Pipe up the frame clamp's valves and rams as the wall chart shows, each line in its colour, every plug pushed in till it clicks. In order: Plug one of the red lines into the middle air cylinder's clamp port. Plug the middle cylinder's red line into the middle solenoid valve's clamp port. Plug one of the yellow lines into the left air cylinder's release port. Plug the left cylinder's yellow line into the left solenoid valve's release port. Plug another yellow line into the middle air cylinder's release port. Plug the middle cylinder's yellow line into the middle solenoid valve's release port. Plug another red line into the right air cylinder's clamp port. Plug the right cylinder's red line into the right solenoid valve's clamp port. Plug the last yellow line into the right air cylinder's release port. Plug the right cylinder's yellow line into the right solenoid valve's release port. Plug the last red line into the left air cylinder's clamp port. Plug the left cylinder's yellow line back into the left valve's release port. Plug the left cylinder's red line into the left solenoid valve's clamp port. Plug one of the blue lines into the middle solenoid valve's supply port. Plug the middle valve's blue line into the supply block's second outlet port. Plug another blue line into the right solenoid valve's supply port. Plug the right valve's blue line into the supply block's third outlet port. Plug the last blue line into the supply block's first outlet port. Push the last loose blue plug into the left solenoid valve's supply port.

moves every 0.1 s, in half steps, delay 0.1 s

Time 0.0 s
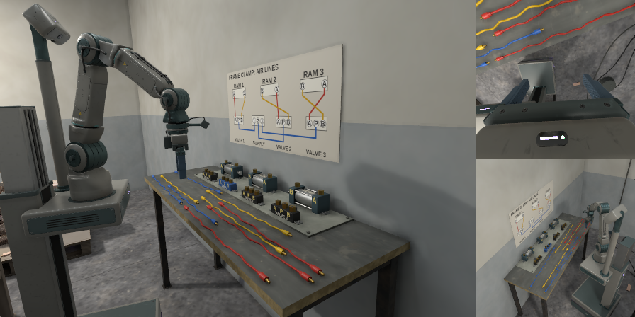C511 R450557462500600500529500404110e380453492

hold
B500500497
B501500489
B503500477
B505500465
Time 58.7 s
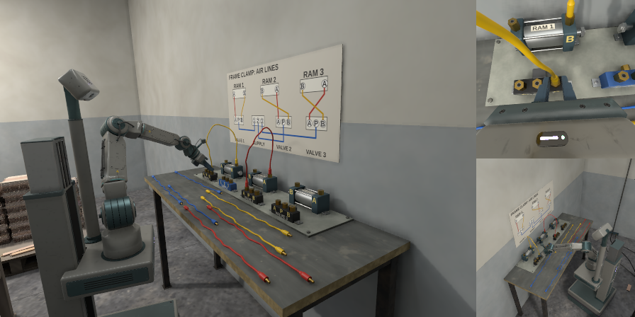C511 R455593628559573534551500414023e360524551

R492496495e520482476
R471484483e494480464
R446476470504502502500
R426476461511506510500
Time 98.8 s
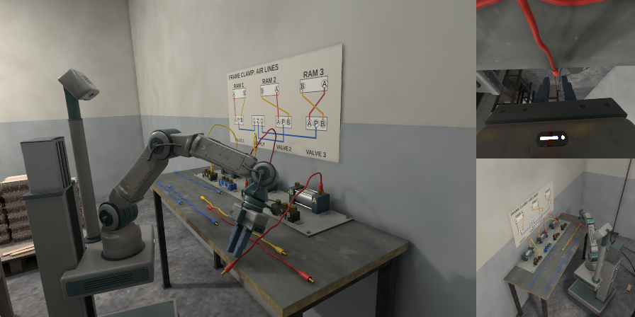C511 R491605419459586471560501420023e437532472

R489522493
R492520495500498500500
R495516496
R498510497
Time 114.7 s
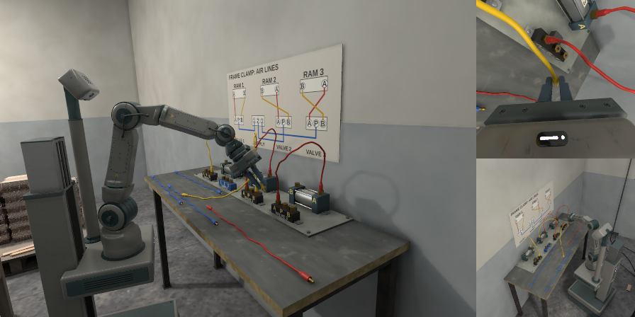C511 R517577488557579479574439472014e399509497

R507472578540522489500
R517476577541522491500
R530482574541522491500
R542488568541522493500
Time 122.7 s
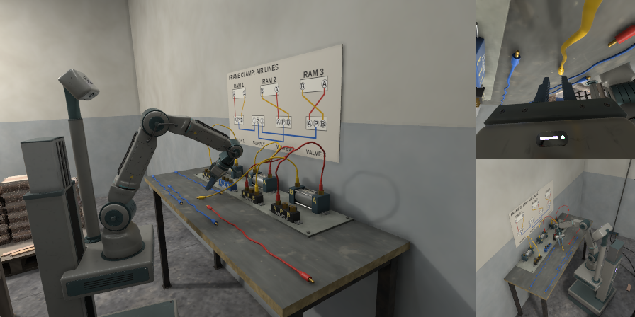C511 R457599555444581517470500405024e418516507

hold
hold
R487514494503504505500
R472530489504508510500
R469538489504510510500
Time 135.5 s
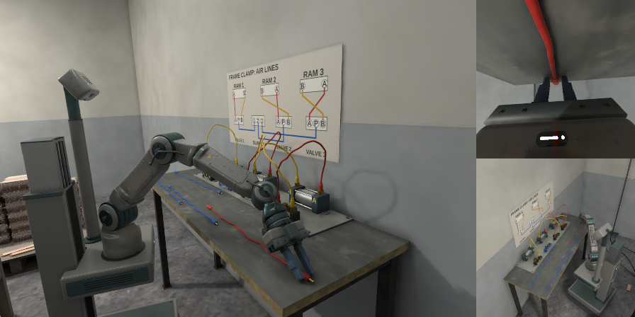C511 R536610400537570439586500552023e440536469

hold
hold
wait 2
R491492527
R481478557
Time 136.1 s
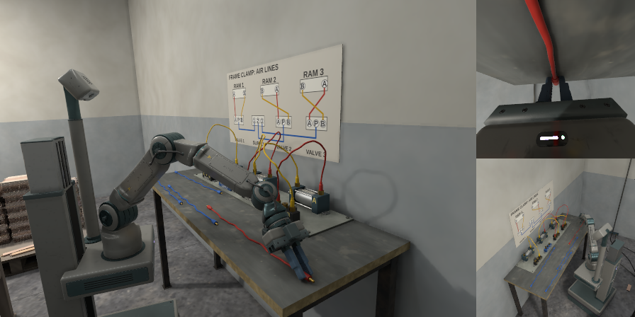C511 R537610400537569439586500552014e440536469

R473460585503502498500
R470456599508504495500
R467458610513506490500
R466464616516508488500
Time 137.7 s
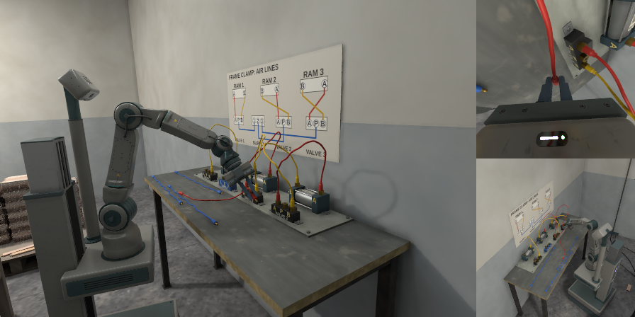C511 R509589493550580467586451512013e398509500

R467484620527514490500
R467486620527514490500
R464486619528514492500
R464484619528512492500
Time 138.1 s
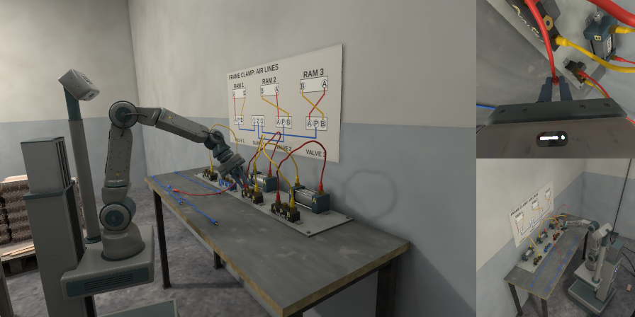C511 R501586519554581478582444493013e392507503

R466482618528512492500
R467484620527514495500
R467484620528514496500
R467484620528514496500
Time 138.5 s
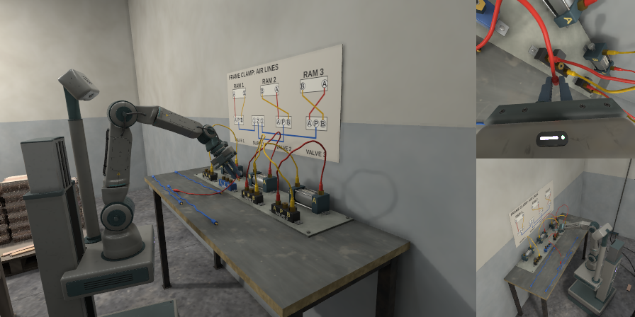C511 R493582545556582489578443473013e390507505

R466482618528514496500
R466484618528512496500
R466484618528512496500
R464482619529514498500
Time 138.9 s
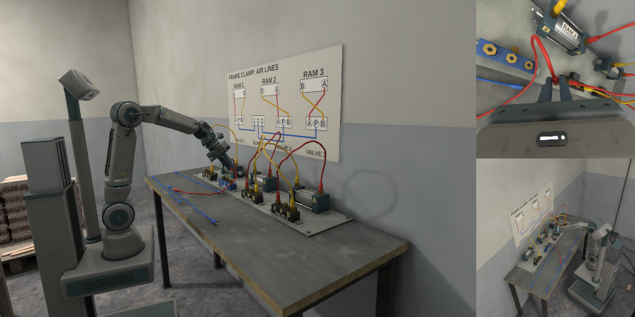C511 R486579571558582500572449453013e392508509

R465484621529514498500
R465484621531512500500
R465482621529512501500
R466482618529512501500e530518545
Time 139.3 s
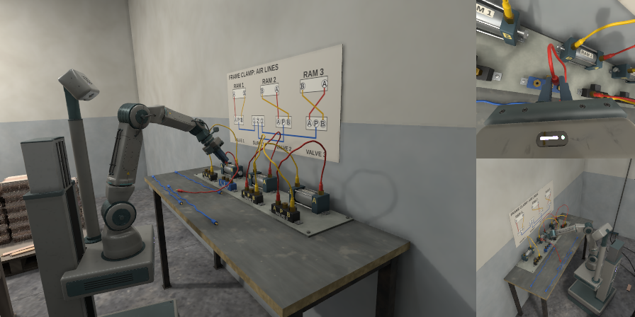C511 R478575597559580512566460436013e397510517

R466482618529512501500
R466482618530512503500
R465482621530512503500
R468484622528512504500
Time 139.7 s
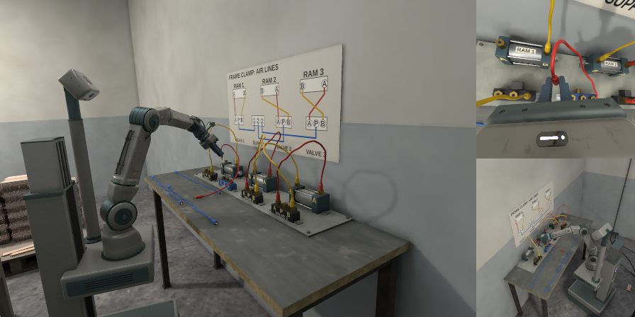C511 R470571623559578522560477423014e403515528

R478490623527510505500
R492498623524508504500
R518512612518506503500
R538522594513504501500
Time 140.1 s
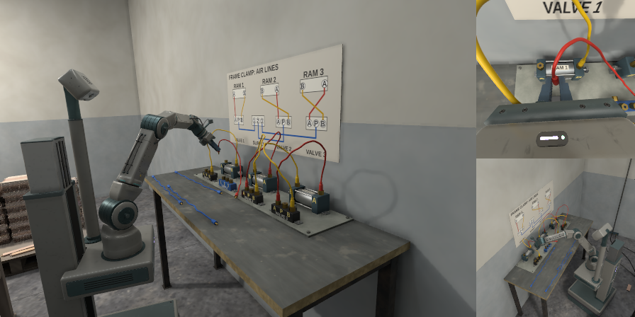C511 R465569649558575532553494416013e407524545

R548528565507502500500
R544524536
R528512515
hold
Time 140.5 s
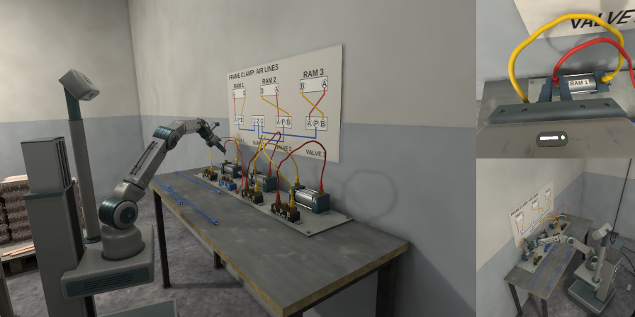C511 R473574664558573535551500414013e413538560

R502500499502500499500
hold
hold
hold
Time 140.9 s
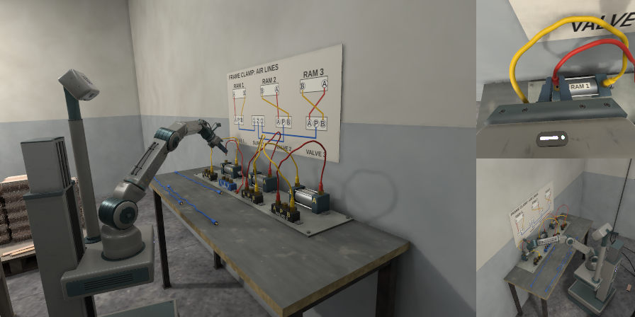C511 R474575665559573535551500414013e414539560

R498514497
R494530494
R495532496
R499522498
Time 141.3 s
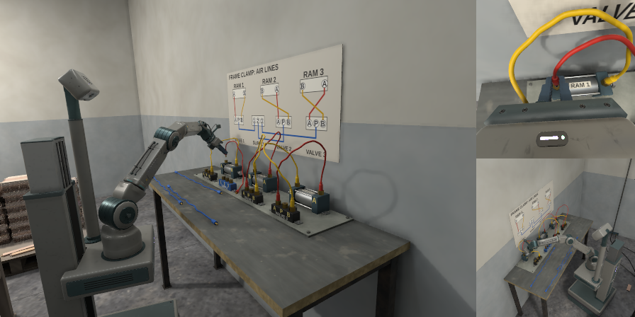C511 R474578665559573535551500414013e413538559

R500516500
R503514501
R501510502
R500508500
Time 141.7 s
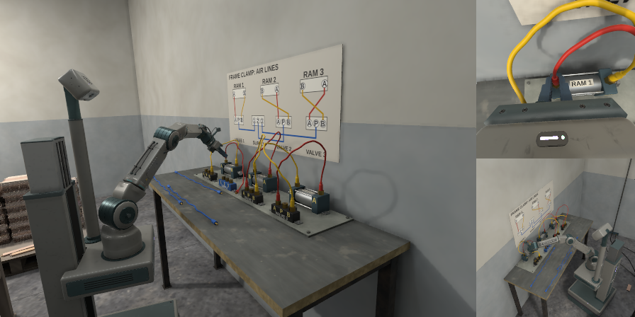C511 R474582664559573535551500414014e414538559

hold
R499506498
hold
hold
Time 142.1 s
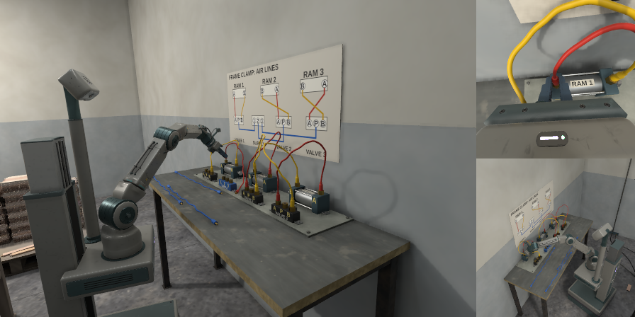C511 R474583665559572536551501414014e413538559

R500512500
R499520498
R499526498
R499526498
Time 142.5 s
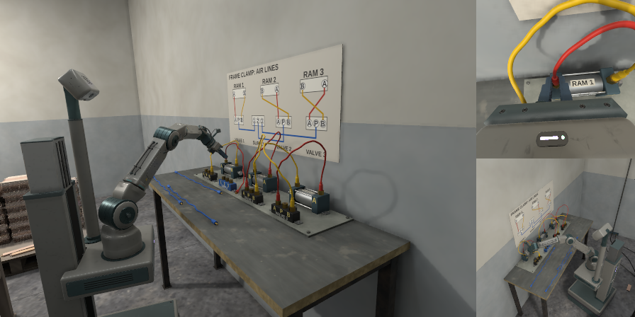C511 R474584665559572536551501414014e413538559

R500526500
R500526500
R500514500
R500504500
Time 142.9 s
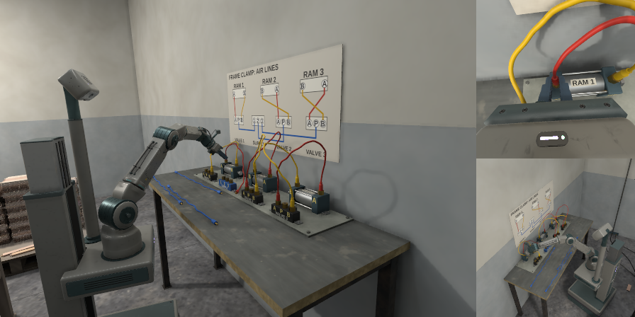C511 R474585664560571536551501414013e413537559

R500500500
R500494500
hold
R499494498
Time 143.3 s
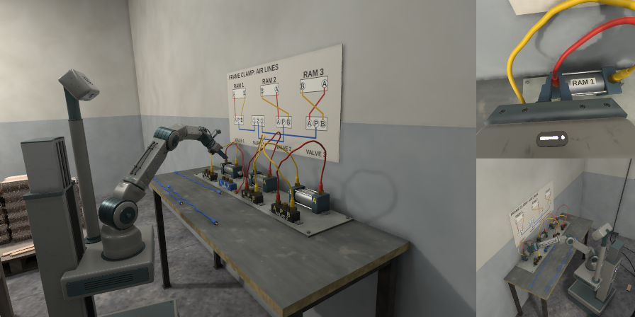C511 R474585665559573535551500414013e414538559

hold
hold
R499498498
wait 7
R500498500500500500510
hold
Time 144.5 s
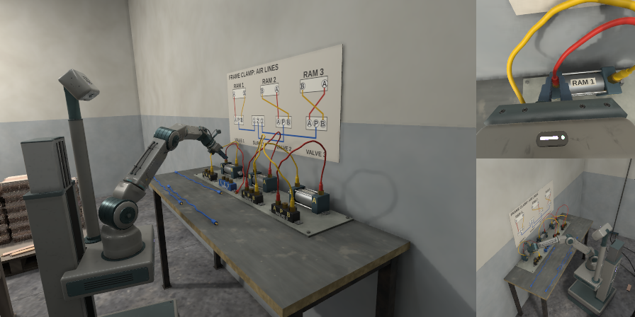C511 R474585665559573535551500414013e414538559

hold
R499502498
R495498496
R475486483
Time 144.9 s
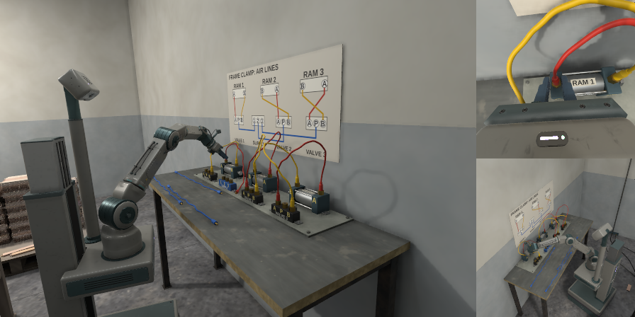C511 R474585665559573535551500414023e414538559

R450472470
R425462455
R411464447
R402464438
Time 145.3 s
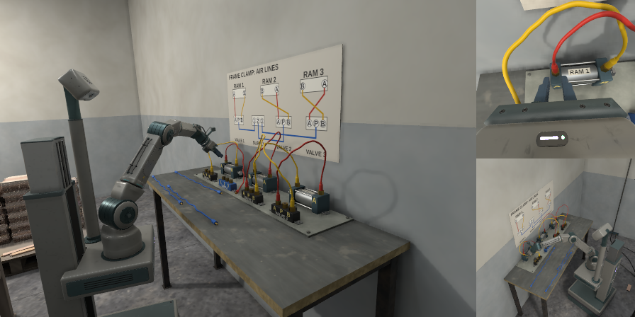C511 R464580659559573536551500414023e408529552

R405466432498500501500
R422474417492498503500
R443482406483498506500
R465492411469496510500
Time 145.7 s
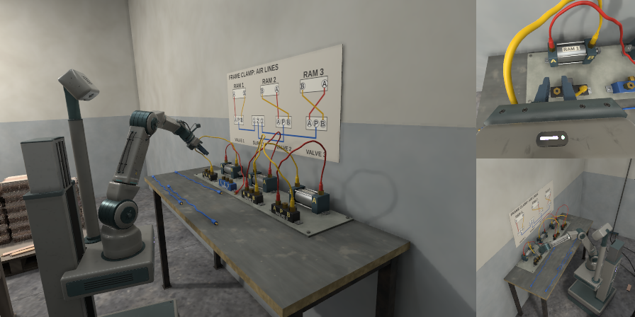C511 R445573643558573535552499415023e396516537

R484502422457492515500
R497508431452488518500
R503506432453488520500
R505508433454490521500
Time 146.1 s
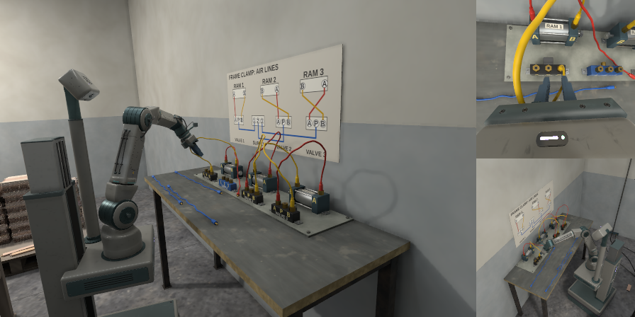C511 R441573626550585516558481421023e394513530

R511510434454488521500
R512508433458488524500
R511508432459488525500
R510508433459488528500
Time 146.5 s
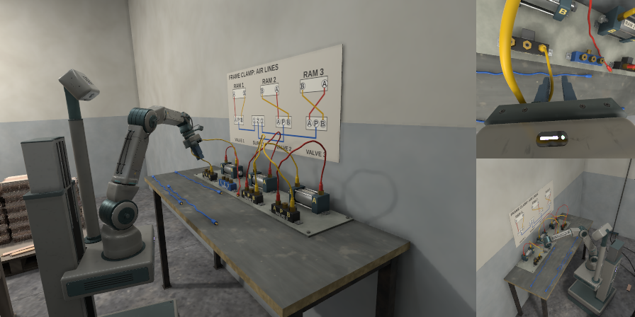C511 R443575612535593491569468435024e399515532

R510506433460488530500
R510506430461488532500
R509508428464488532500
R509510428465488534500e539518506
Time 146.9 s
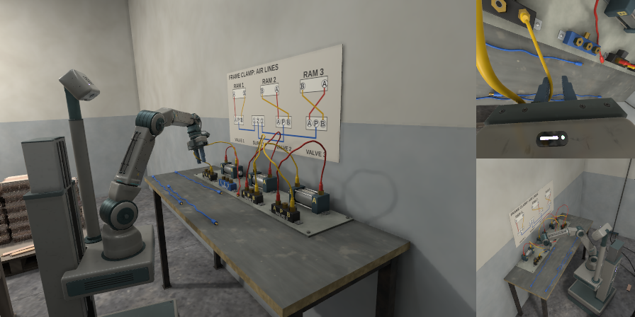C511 R446578599517593467582468452024e406518535

R509514428463488535500e543520508
R511518427464490537500e542522507
R508518426467490537500
R507524432473492536500
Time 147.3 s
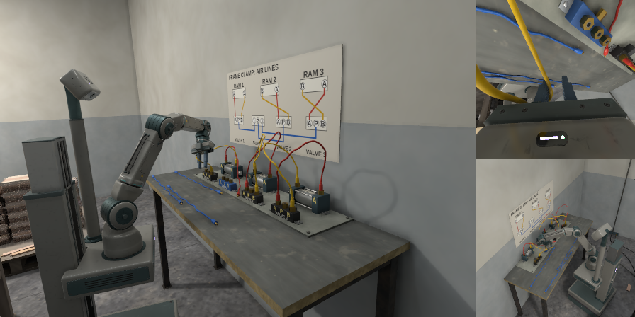C511 R448582587498584446592481467024e415523537

R508530441478494533500e518516510
R508534453484496524500e508510509
R505532464490496514500
R505520473496498505500
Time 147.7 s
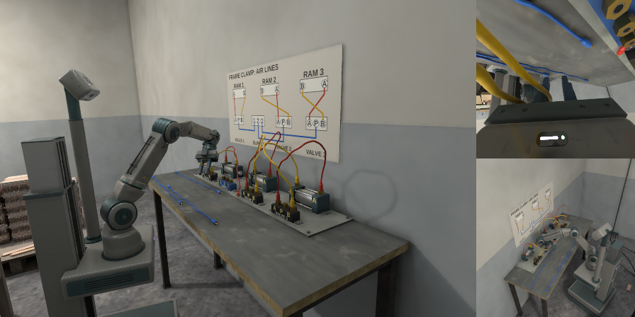C511 R449588577483571432596498474024e420527540

hold
R501502483
hold
hold
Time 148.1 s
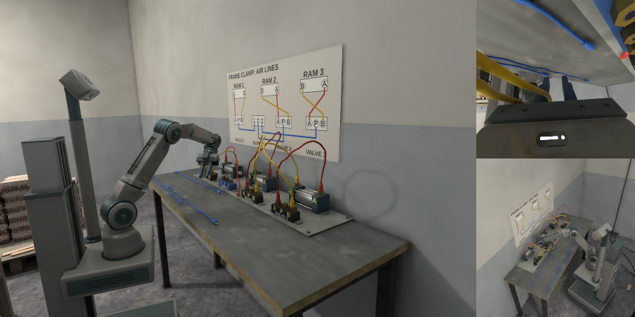C511 R450591576481569430597501474024e421528540

R510478475503498498500
R523454462506494499500
R541438448512490497500
R561438438517488497500
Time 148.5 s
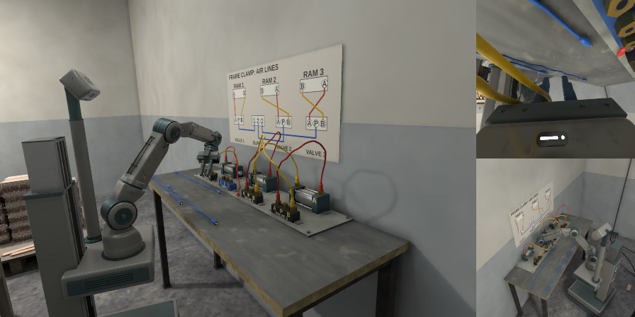C511 R452587575482570431597501477025e420527538

R589464430521486496500
R617498422524484497500
R629532417528484496500
R628552415530484495500
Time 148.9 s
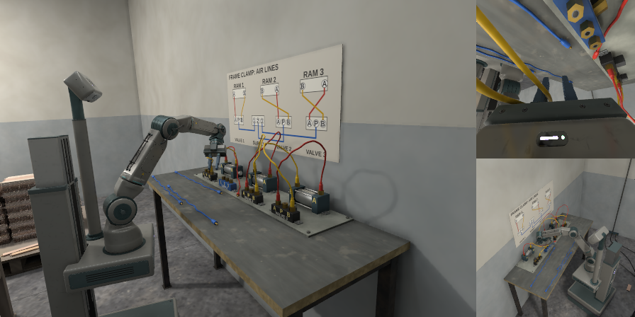C511 R465582577491575435599502489026e422524531

R622558416528486496506
R613558427525490499500
R595552445518496498500
R482492490501502502500 B500500499
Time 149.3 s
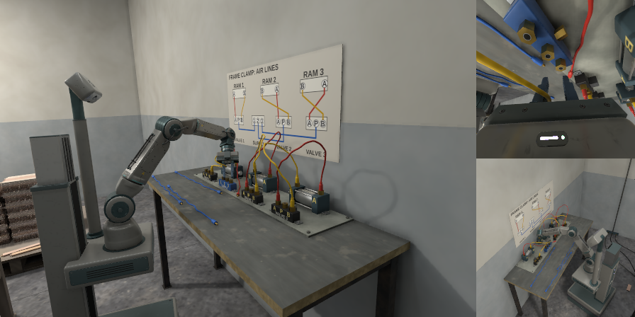C511 R483593575501583445600501503027e429527527

hold
hold
R515510493
hold
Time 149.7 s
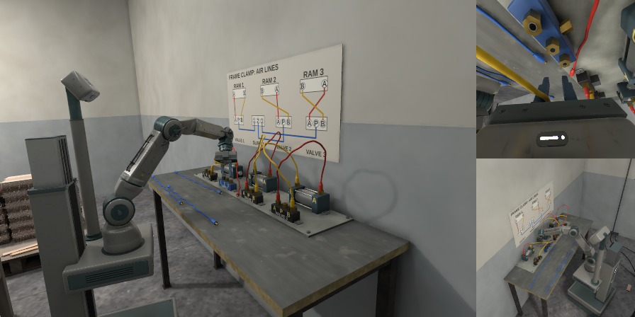C511 R480592573501584446600502504026e426526530

R503502512
hold
R507504503503504498500
hold
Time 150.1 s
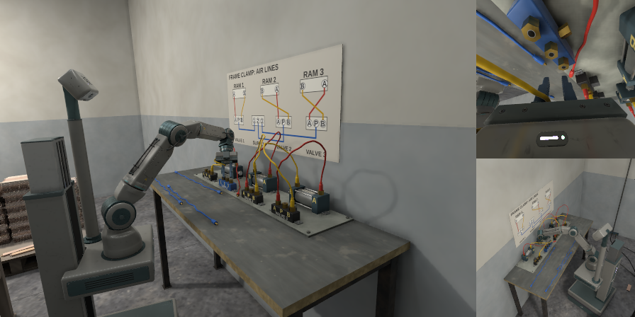C511 R480592575501583444600502504024e428530536

R506502494
R506502491503500501500
R506500491
R507500493
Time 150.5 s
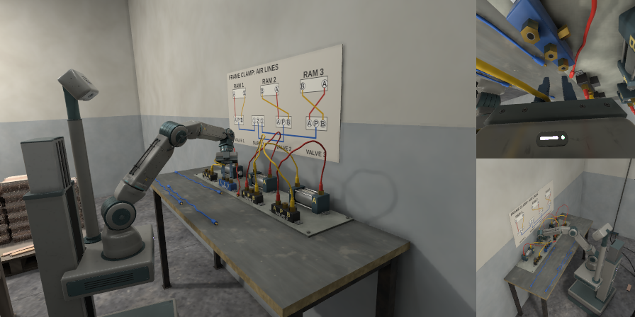C511 R480593575500583444600501503024e428531537

R506500491
hold
hold
hold
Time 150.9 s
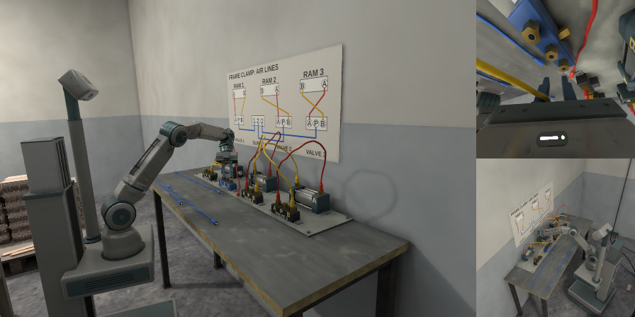C511 R480593575500583444600502503024e428531537

hold
hold
hold
hold
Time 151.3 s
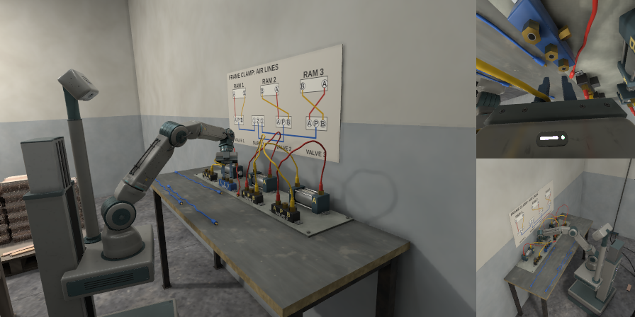C511 R480593575500583444600502503024e428531537

hold
hold
hold
hold
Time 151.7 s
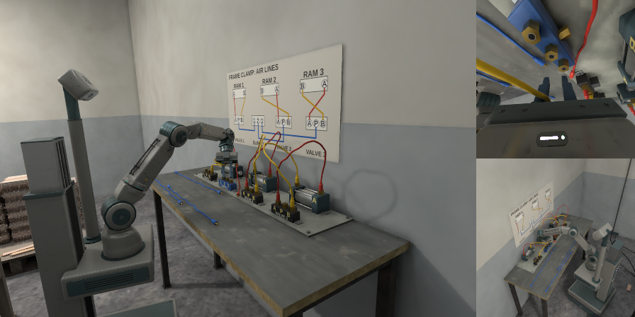C511 R480593575500583444600502503024e428531537

hold
hold
R499490513503500498500
R491480531508502497500
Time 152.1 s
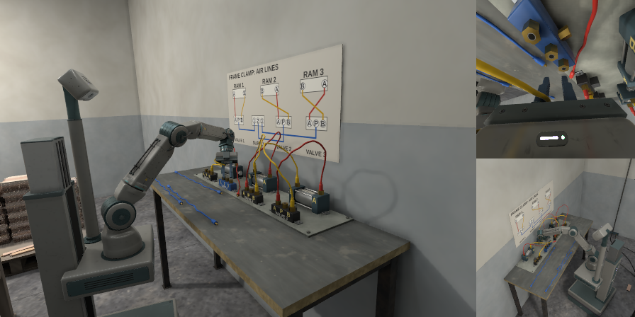C511 R480593575500583444600502503024e428531537

R490482537520502497500
R491490534529500498500
R490492530535500499500
R492494529537502498500
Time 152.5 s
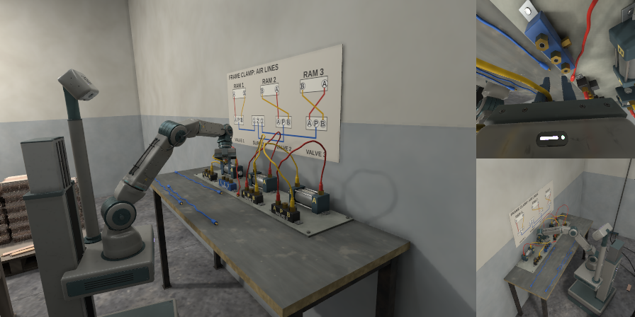C511 R477589582500589455600501502023e427530536

R494494528537502498500
R494492528537502498500
R495492527537502498500
R495490527536502497500
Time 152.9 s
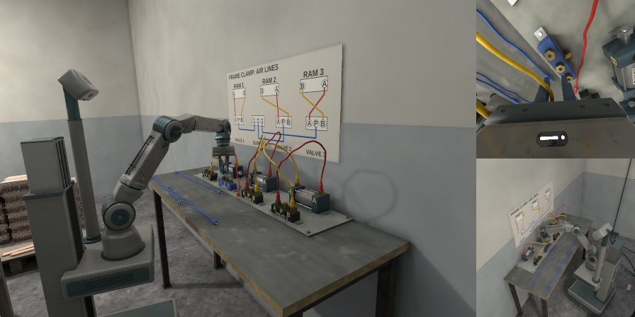C511 R475588588500598479600500502023e423524529

R494490528537502498500
R494490528535502499500
R494488525535502499500
R494488525535502499500
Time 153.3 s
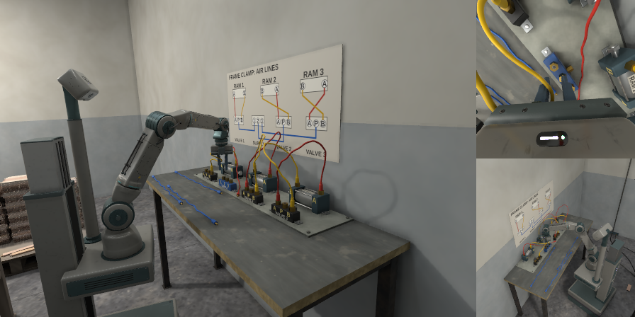C511 R474586594501600505600499500023e419519522

R496486524535500499500
R496486524535500499500
R494486525536500501500
R493484523534502502500
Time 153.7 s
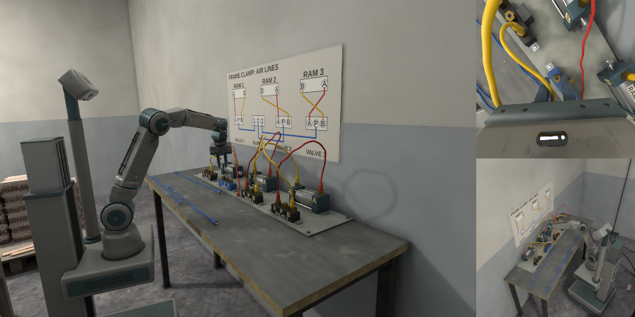C511 R473583599501595530600499499023e415516515

R493484523534502502500
R493482523535500499500
R493480523535500499500e494494468
R495480522533500500500
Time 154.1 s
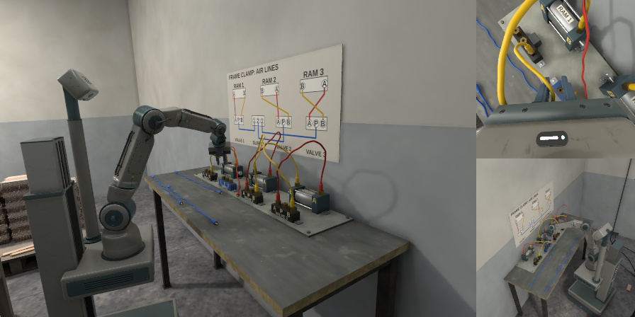C511 R471579604501585553600500498023e412514509

R495478522529502501500
R493478523524500501500
R495484515514500500500
hold
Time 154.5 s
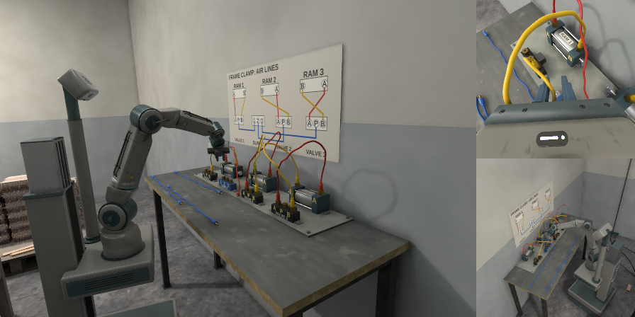C511 R470575609501571570600501497023e412513504

hold
hold
R499484484
R499466468
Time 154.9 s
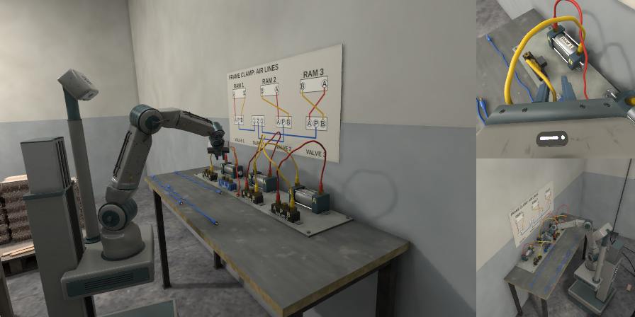C511 R470574610501570572600501497023e412513503

R498456456
R501458457
R501456457
R500454455
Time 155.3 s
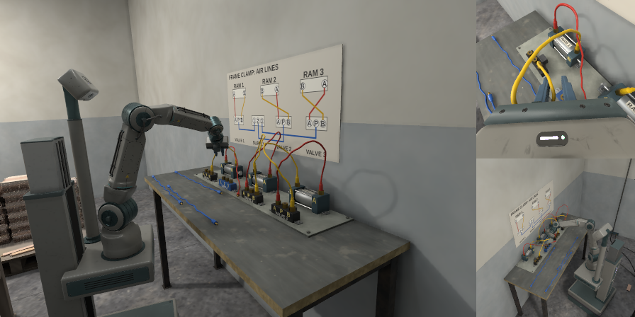C511 R470566602501570571600501497023e405510501

R501450450
R500454455
R500462462
R500468467
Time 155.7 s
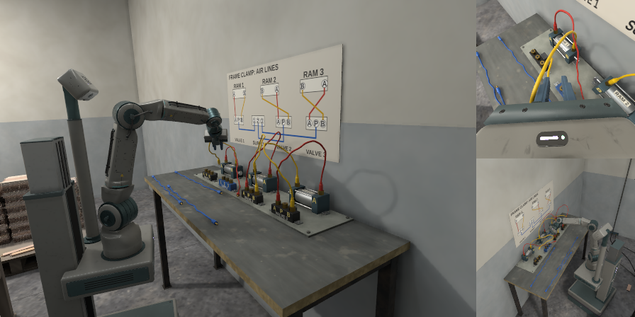C511 R470556592502570572600501497023e396508500

R497480480
hold
R499500503
R499500503
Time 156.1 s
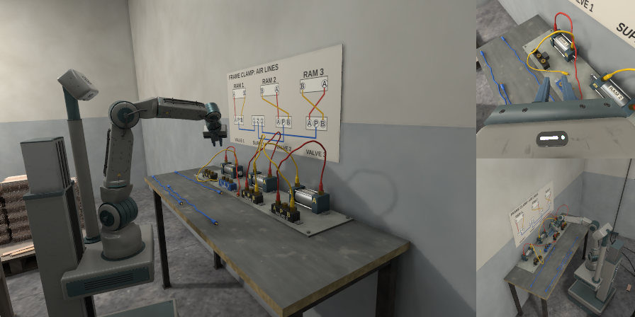C511 R470552588501570572600501497023e393507500

hold
hold
hold
hold
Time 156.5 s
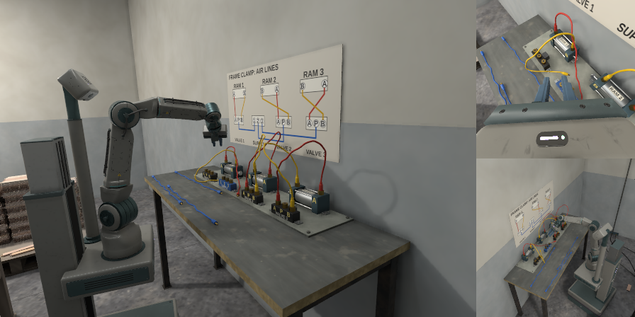C511 R469552588501570572600501497023e393507500

hold
R502500499
hold
hold
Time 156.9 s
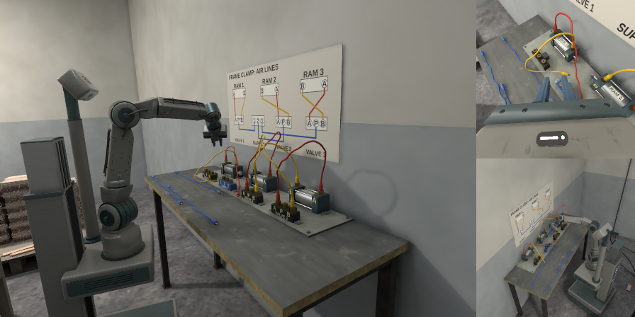C511 R469552588501570572600501497023e393507500

hold
R517512515497496495500
R532526532492494486500
R541534538485488476500
